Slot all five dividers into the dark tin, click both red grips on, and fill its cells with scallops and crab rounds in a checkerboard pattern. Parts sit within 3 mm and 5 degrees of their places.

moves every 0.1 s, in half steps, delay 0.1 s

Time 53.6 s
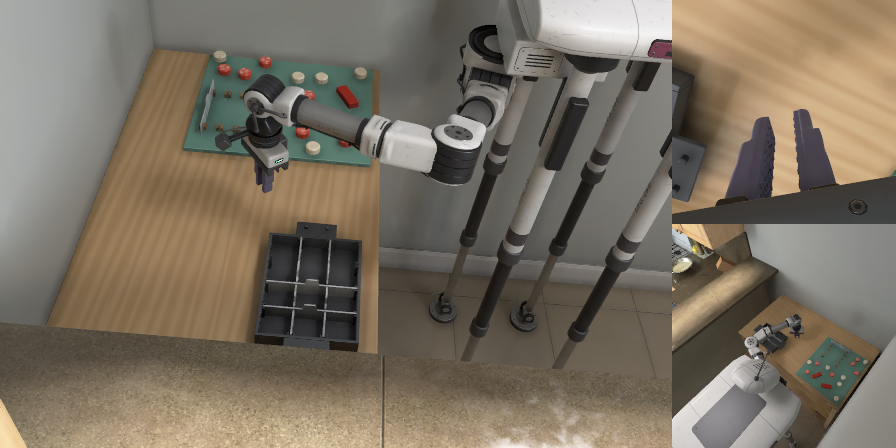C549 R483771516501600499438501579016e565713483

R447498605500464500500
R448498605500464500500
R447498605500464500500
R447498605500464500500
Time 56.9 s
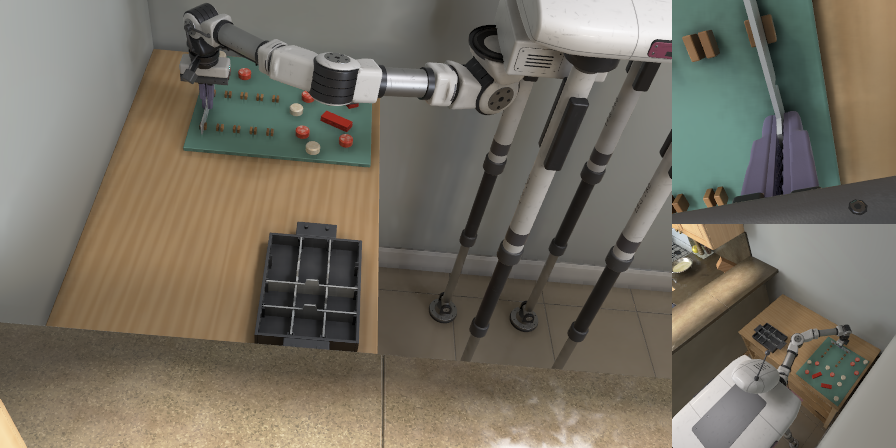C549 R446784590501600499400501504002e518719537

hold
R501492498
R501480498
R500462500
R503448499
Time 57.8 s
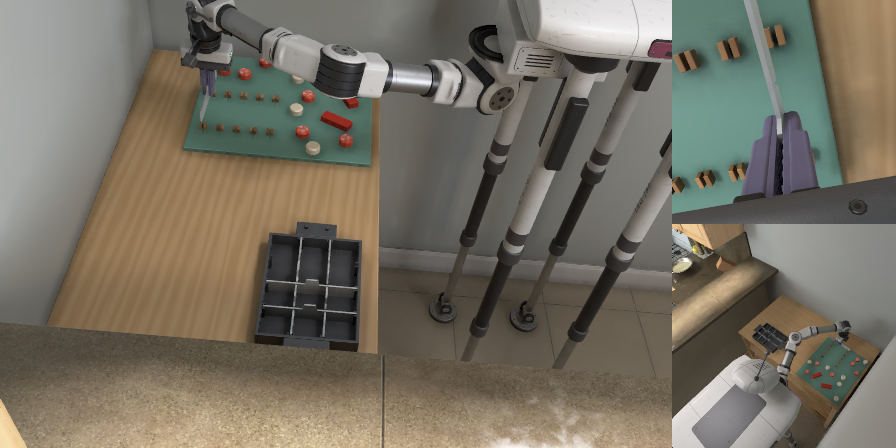C549 R448771587500600499400500509002e520713534

R550492413502532501500e544494405
R554498406500536500500e554500401
R556502402500538500500
R556500402500538500500
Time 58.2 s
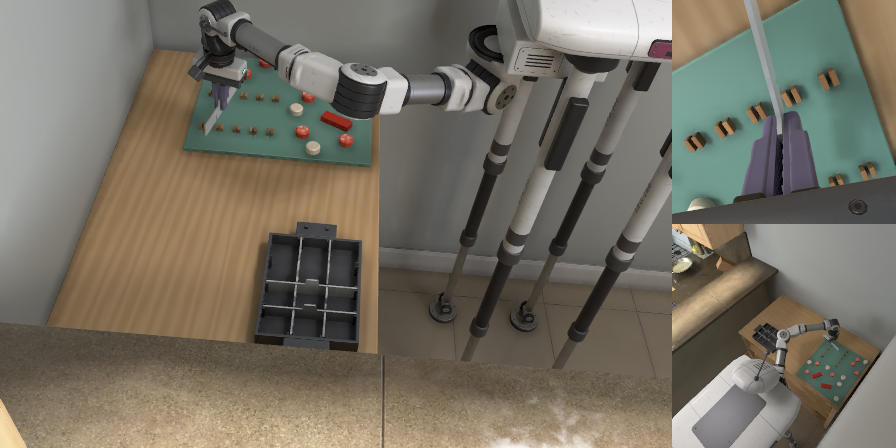C549 R459769567499600500406499534002e532710512

R556500400500536500500
R556500402500536500500
R556502402500536500500
R556500402500538500500
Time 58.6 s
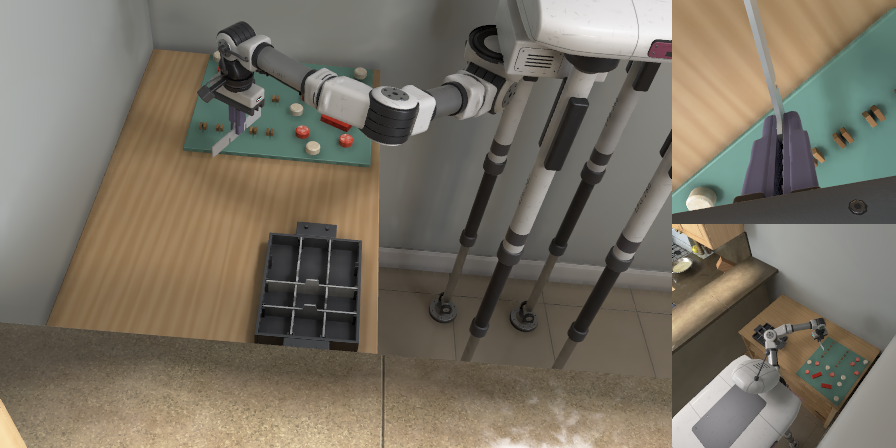C549 R469769549499600501416499554002e543710499

R556500400498538499500
R556500402498538499500
R556502402500536500500
R556502402500536500500
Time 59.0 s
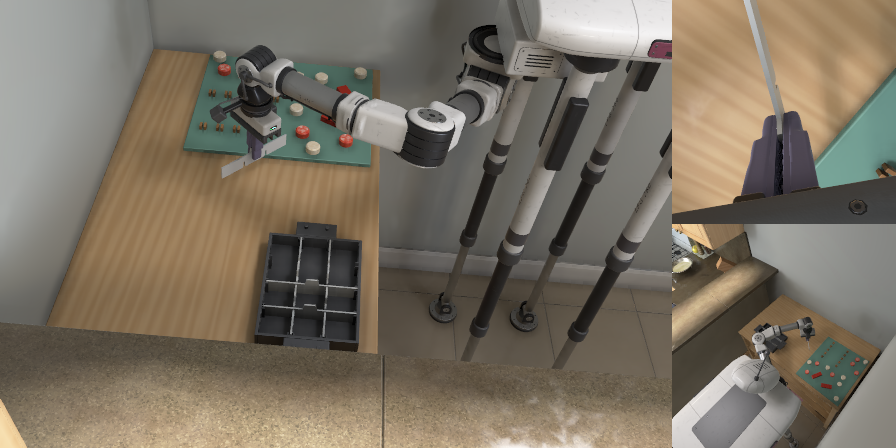C549 R480769529498600500433499574002e559711486

R554500401499536502500
R554498401499538502500
R556500402499538502500
R556500400498538499500
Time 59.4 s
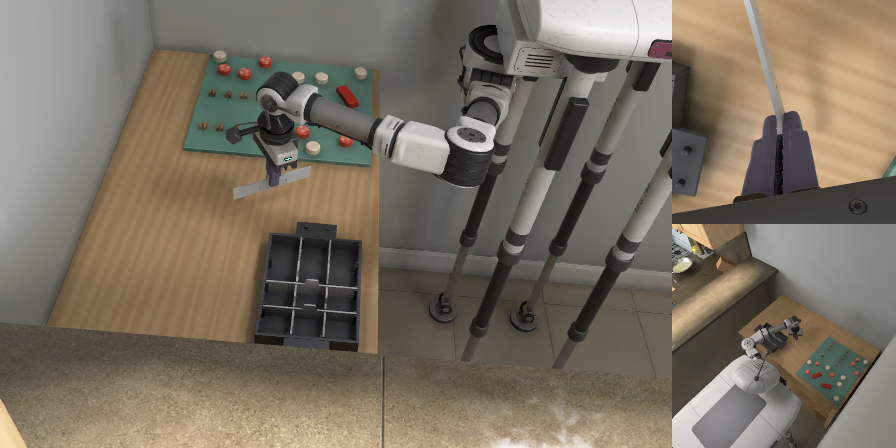C549 R493769507497600502457497590002e580714476

R554500401497536501500
R554500401497536501500
R554502401497538501500e571522486
R554502401497538501500
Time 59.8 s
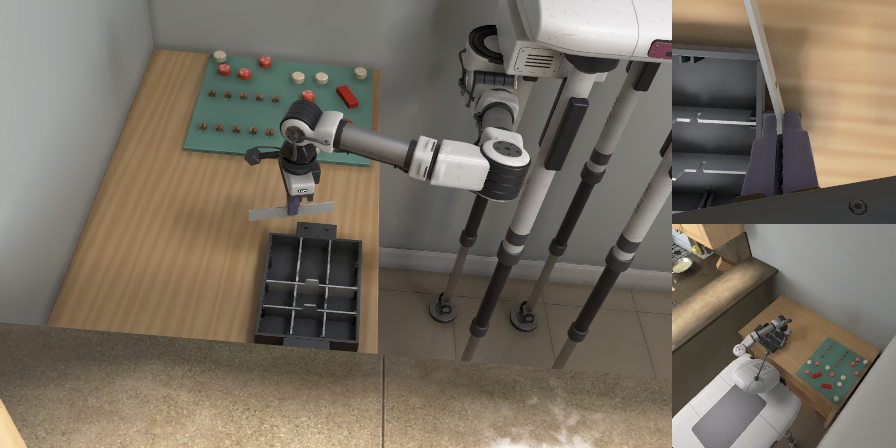C549 R502769489497600501478498598002e592716473

R549506410499532502500
R542512425500528500500
R529520448498520499500
R516524469498512499500
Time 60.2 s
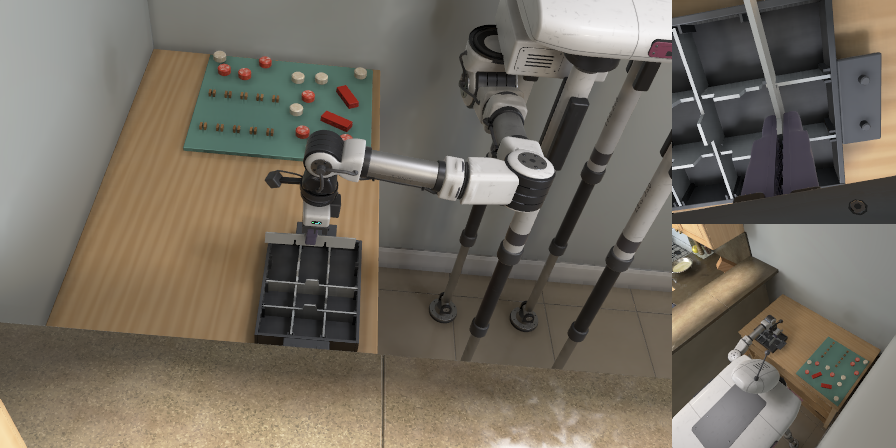C549 R512771473496600502500498600002e604721472

R506522487
R504514495500502500500
hold
hold
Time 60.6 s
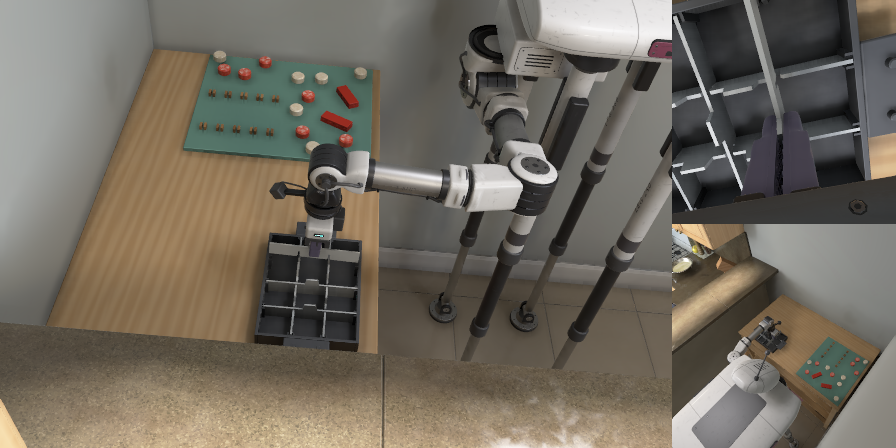C549 R513775470496600502504498600002e606723472

R499500502
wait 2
R500502500498500499500
R499504502496500501500
R499508504
R499508502
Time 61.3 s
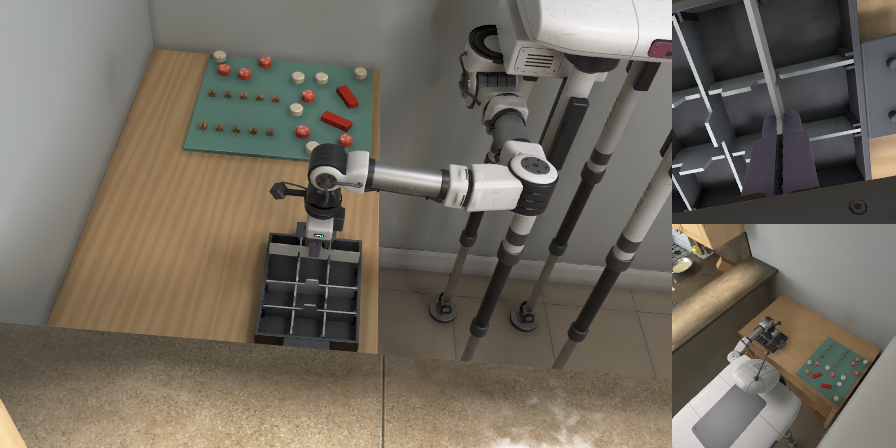C549 R513776470496600501504499600002e606723472

R500508500
R500506500
R500508500
R502508501
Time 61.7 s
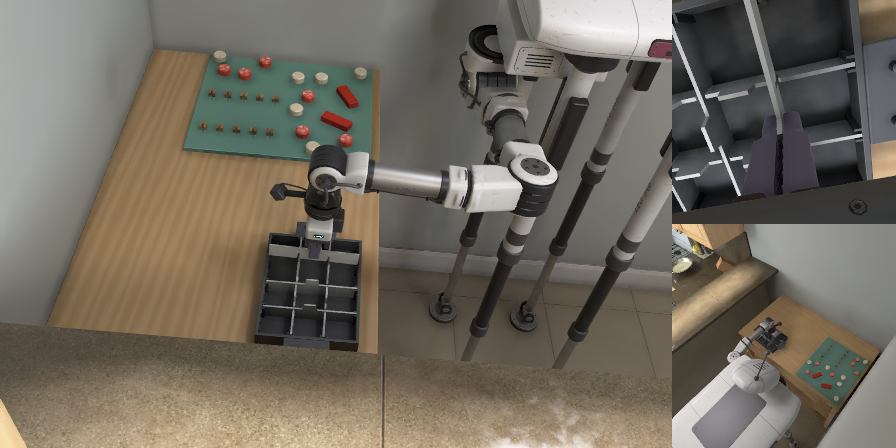C549 R513777470496600500504500600002e606724472

R502510501
R502510501500500500500
R500512500501500498500
R500512500499500496500
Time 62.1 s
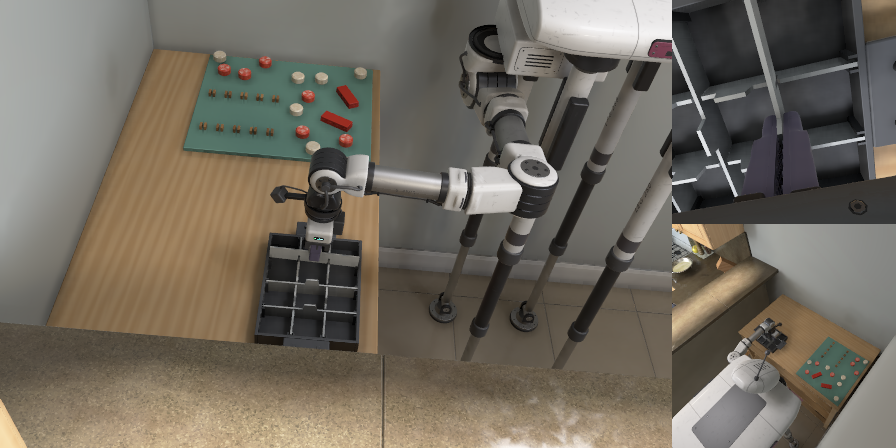C549 R513779470496600500504500600002e606724471

R500512500499500496500
R499512502499500496500
R499512502501500496500
R497512501
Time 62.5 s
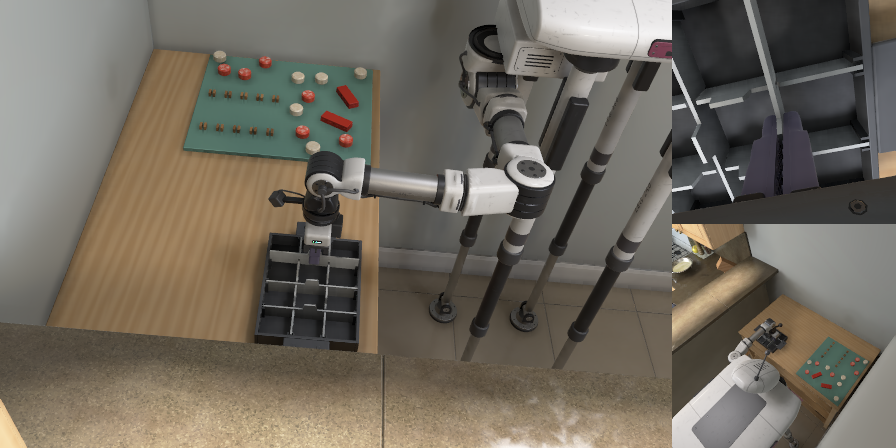C549 R513781470499600499504501600002e605725471

R500512500501500498500
R500512500
R500510500
R499510502
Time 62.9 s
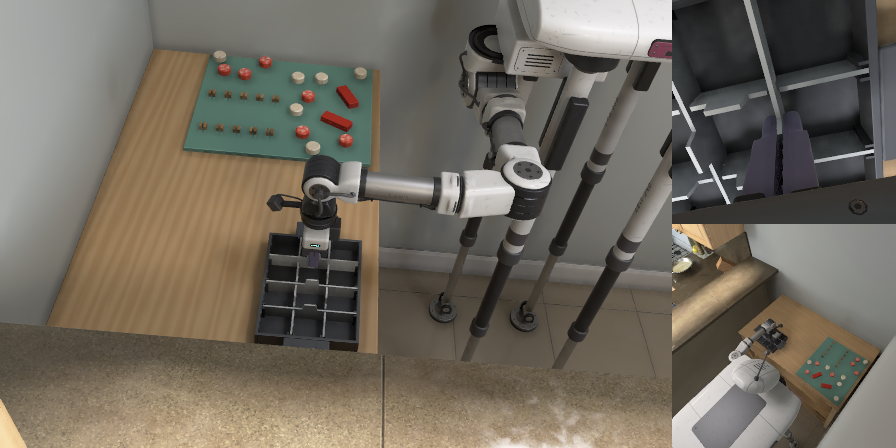C549 R513784470501600499504501600002e604726471

R499508502
hold
R500502500
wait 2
R500500500
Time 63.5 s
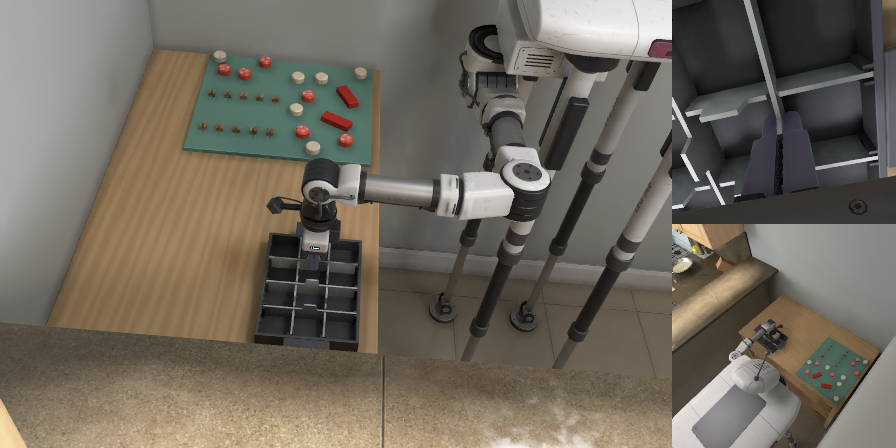C549 R513785470500600499504500600002e604726471

hold
hold
hold
R500500500500500500511
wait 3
R500498500
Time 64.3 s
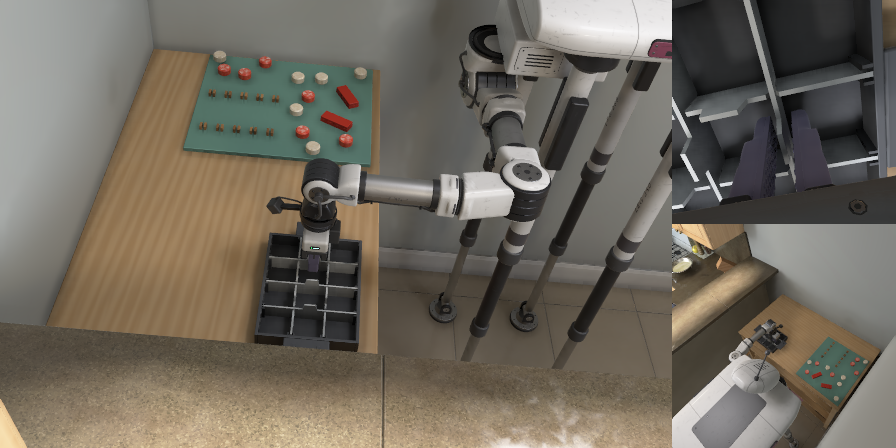C549 R513785470500600499504500600013e604726471

R500490500
R499478502
R501460504
R502452513500502500500
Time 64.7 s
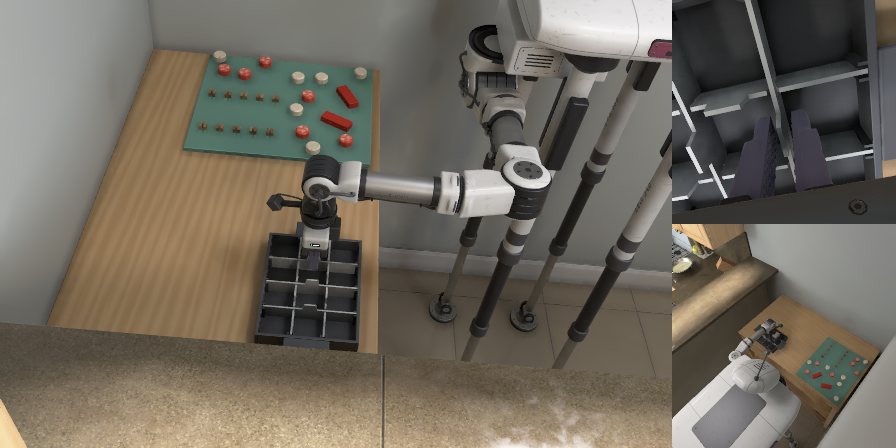C549 R513782470500600499504500600013e604725471

R503452530500504500500
R506462556500508500528
R508478582501510498500
R510492602501512498500
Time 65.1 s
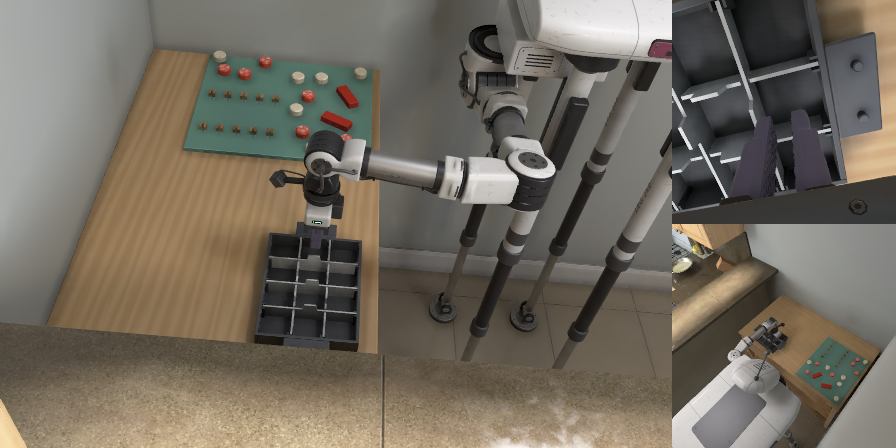C549 R514774478500600499508501600013e604720472

R512500610501512498500
R513502615503514499500
R514500615502514501500
R513500615502514501500
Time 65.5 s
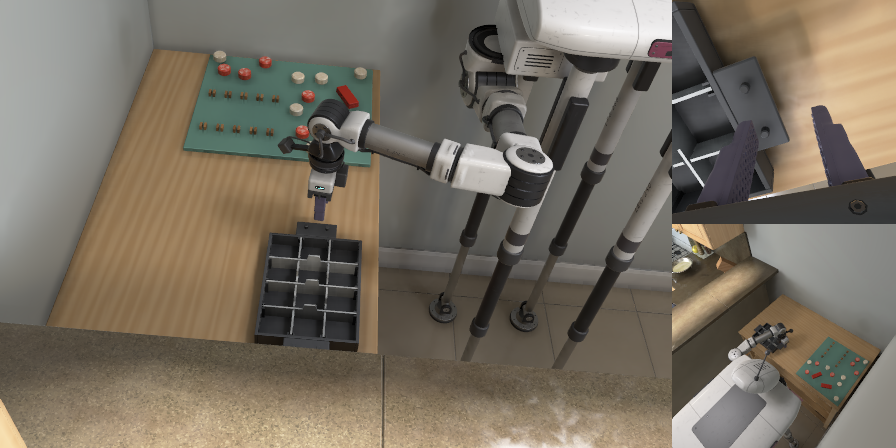C549 R517773503501600499518501598041e601718472

R513500615501514498500
R513502615501514498500e448496505
R513502615503514499500
R513500615502514501500
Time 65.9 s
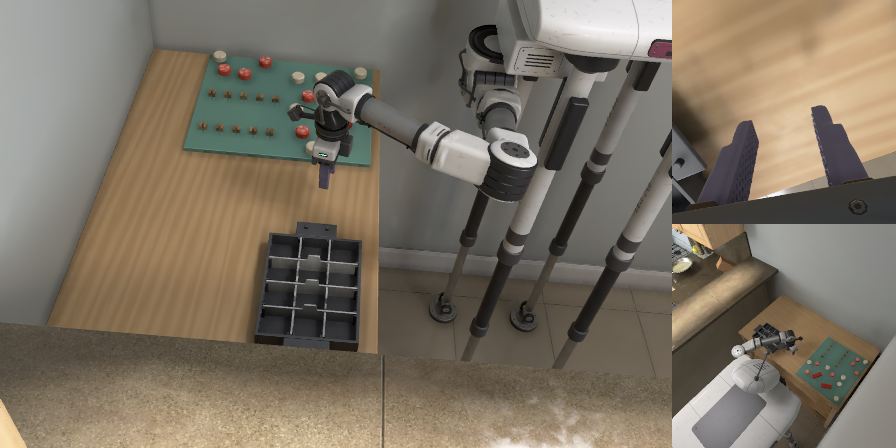C549 R519773523501600499526501596041e595716473

R513500615502514501500
R513500615503514499500
R513502613503512499500
R513500613501514498500
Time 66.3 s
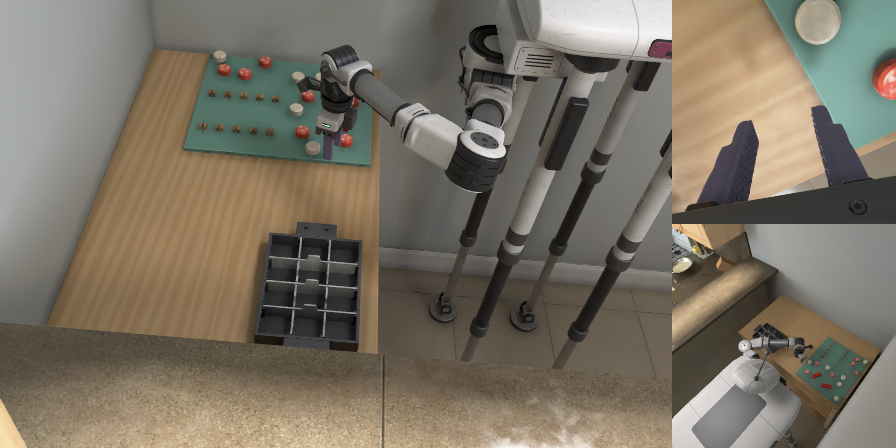C549 R521773547501600500536500593041e581714476

R513500613500514500500
R511502612500514500500
R512504610500512500500
R510508602503512499500
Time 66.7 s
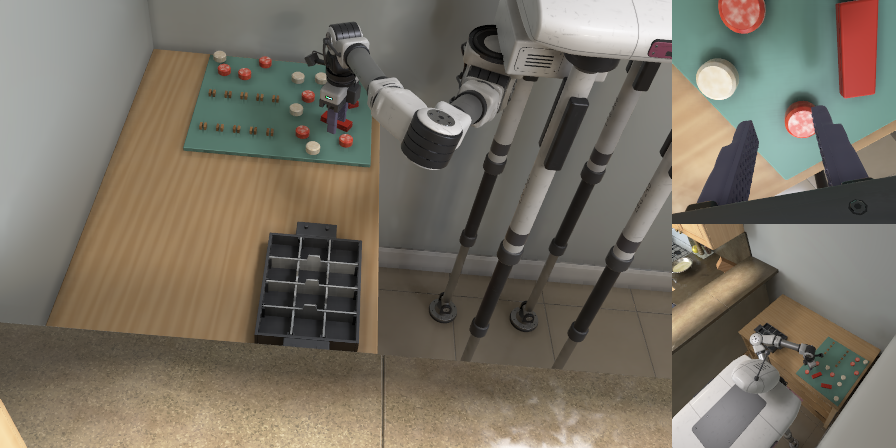C549 R523774569501600499544501590041e561710485

R510516583503510499500
R505526558503508499500
R503534532e465520525
R502532515
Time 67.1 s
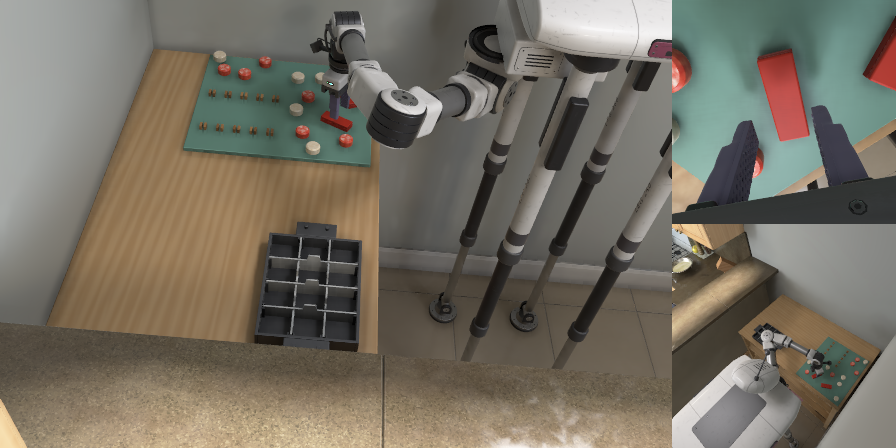C549 R525777585502600500550500587041e546709496

R501524503
R500512500
hold
R500502500
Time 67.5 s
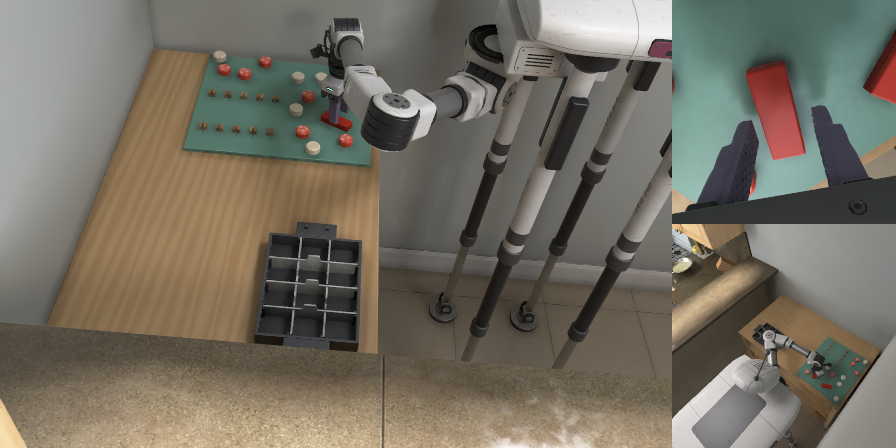C549 R525782586502600500550499587041e543712498

hold
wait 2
R498502499
R496506499
R496510499
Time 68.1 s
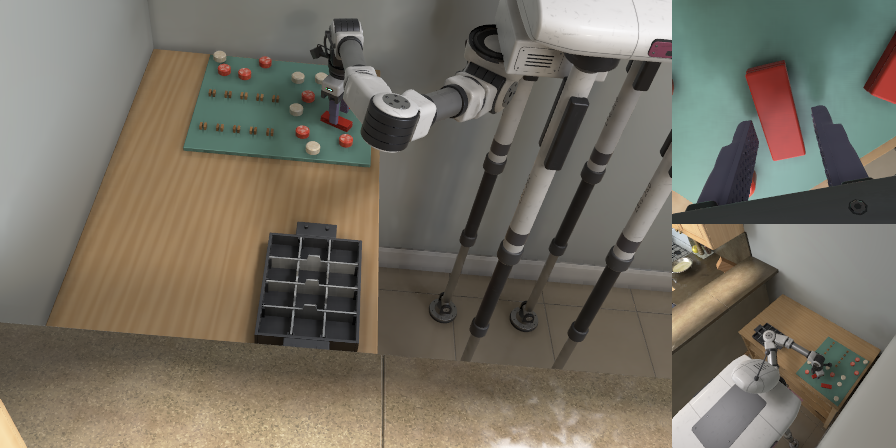C549 R525782586502600500550499587041e543713498

R496512499
R496512499
R499510497
R500510500
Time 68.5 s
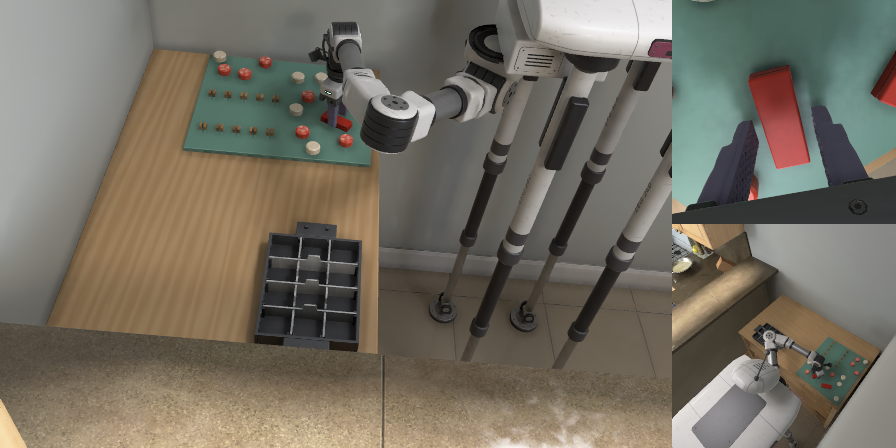C549 R524784585502600500550499587041e543714498

R500510500
R500508500
hold
hold
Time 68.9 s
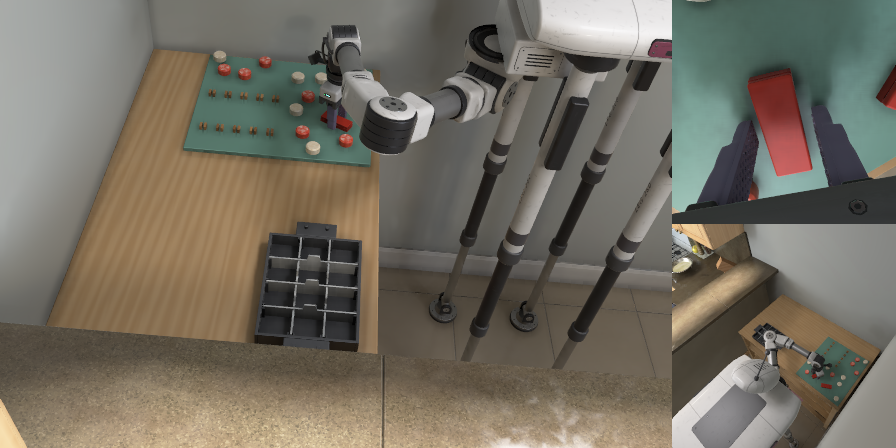C549 R524786585502600500550499587041e543715498

R500500500500500500460
hold
hold
hold
hold
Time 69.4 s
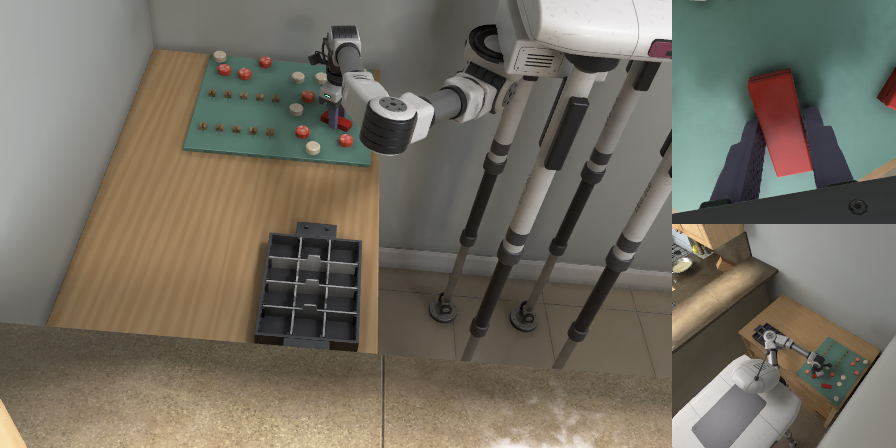C549 R524786585502600500550499587027e543715498

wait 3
R500492500
R500480500
R500462500
R499450496
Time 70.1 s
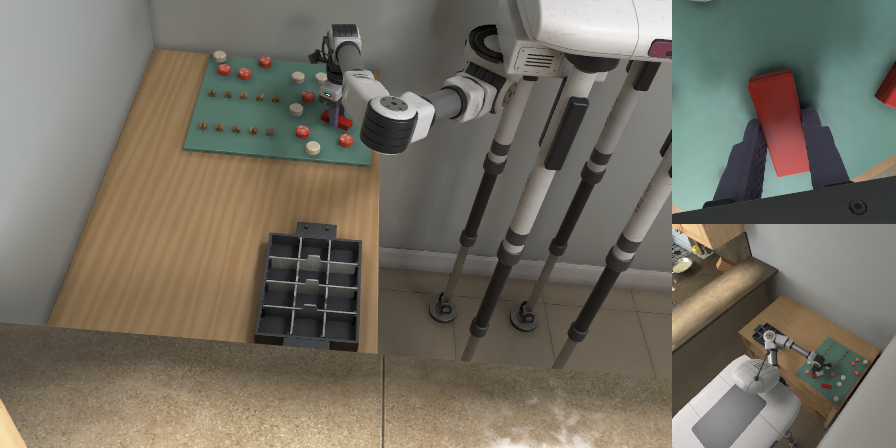C549 R524785585502600500550499587027e543714497

R497446482499498502500
R496450465500496500500
R496464438498494499500
R493480414498492499500
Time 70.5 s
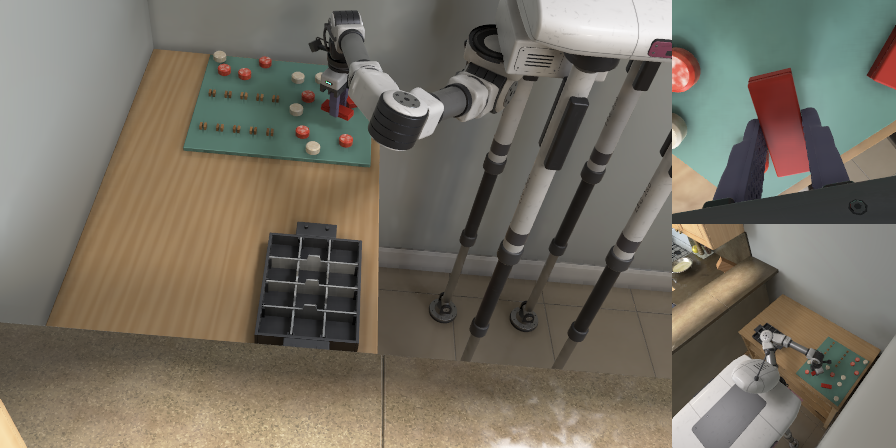C549 R524773581501600500549499587027e551709492

R492494397500492500500
R491498388500492500500e597528438
R491500386500490500500e598526447
R489500386498490499500e595520456
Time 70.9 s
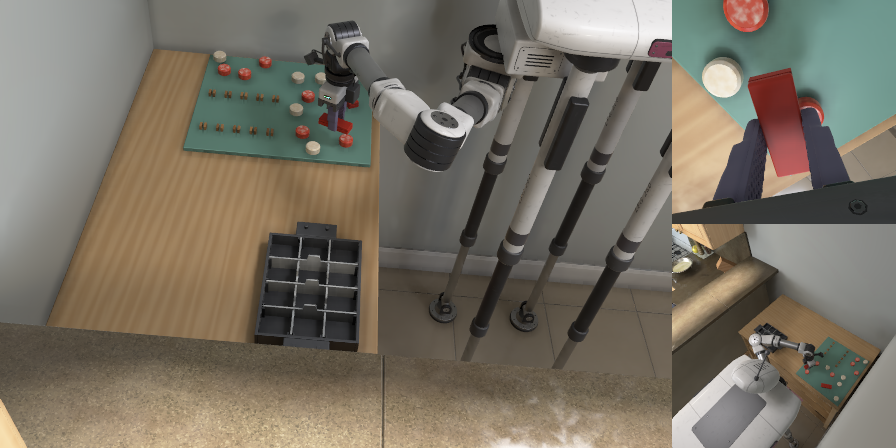C549 R523772563501600500544499590027e565712483

R489500386498490499500
R489500386498490499500
R490500384500490500500
R492502384500490500500
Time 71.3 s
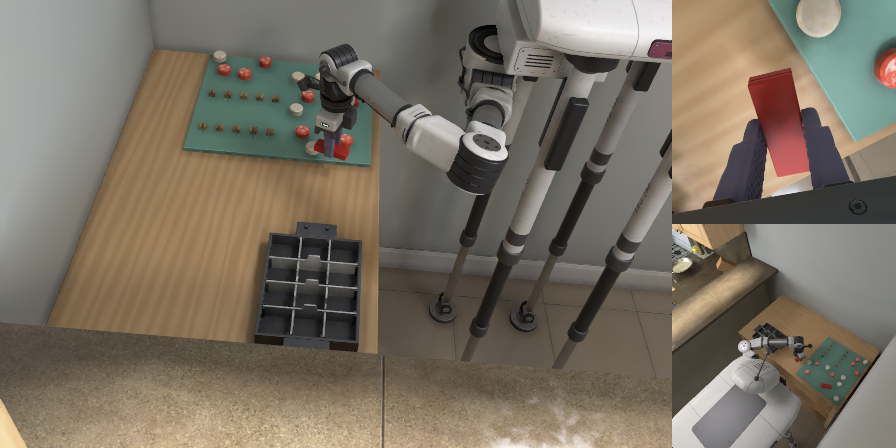C549 R520772536502600500537499593027e588716474

R490500384499492502500
R489500386497492501500
R489500386498490499500
R489500386498490499500
